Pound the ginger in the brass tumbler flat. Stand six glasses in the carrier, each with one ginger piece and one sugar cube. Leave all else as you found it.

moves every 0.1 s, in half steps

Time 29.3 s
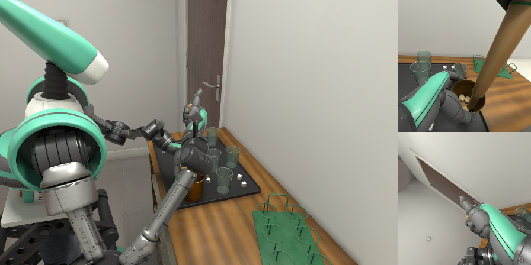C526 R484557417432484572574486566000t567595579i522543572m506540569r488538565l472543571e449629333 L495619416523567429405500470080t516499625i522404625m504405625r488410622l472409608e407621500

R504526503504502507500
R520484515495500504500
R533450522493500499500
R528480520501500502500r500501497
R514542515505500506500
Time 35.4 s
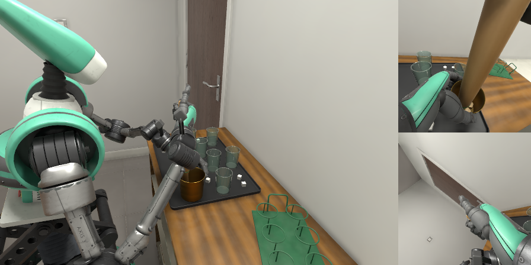C526 R477558426432485572573481565000t567595579i522542570m506538566r489535561l473540569e446631336 L495619416523567429405501470080t515500625i521404625m504405625r487410622l472408608e407620501

R514484487502498508500
R515448471499500503500m500501496
R509476464504500505500m500501496
R498544472508500507500l500500498 Lt502463497r500503500
R495560485510500511500m500501496
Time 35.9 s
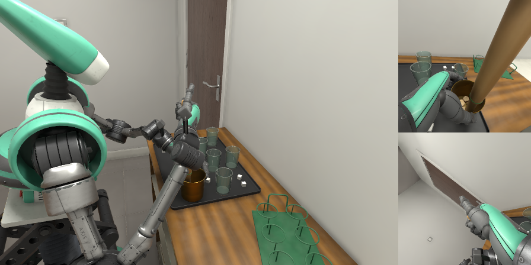C526 R479555420432485572573483566000t566596579i522542570m505538565r488535561l472540569e445632335 L496619416523567429405500470080t515500625i521405625m504406625r487411622l472408608e407620501

R497528495507500510500
R520488499499498507500
R536450491495498503500 Li500526501r500506500
R533474486
R516538488505500506500m500501496 Lr500503500
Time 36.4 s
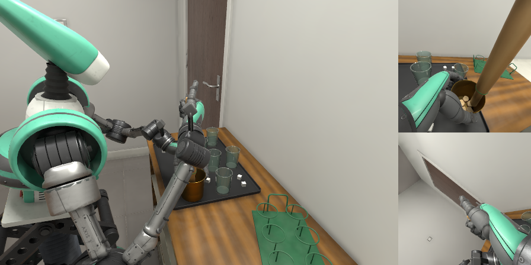C526 R483553417432486572573482566000t566595579i522542570m506538565r488535561l472540569e451629334 L496619416523567429405500470080t515500625i521405625m504406625r487411622l472408608e407620501

R504558494510500511500 Li499524500r500501500
R501530497507500510500
R507528505503500512500 Li500525500r501504500
hold
hold
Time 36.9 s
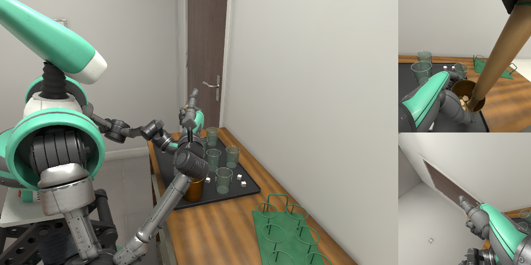C526 R482558416432483572574481565000t567595579i522542570m506538565r489535561l473540569e445632336 L495619416523567429405501469080t515500625i521404625m504405625r487410621l472408608e407620501

R510526502
R512520503m499501496
R524484508502498508500
R537448511497498504500
R534476510502500504500m500501496
